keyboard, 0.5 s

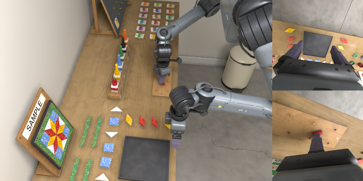R 139 1085 1053, 0 100 0, 37 0 -93, 0. L 154 910 598, 0 100 0, -11 0 -99, 94. Base. Camera 1119, 0 74 67, 100 0 0

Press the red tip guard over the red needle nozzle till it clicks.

R> a1 r3 z29
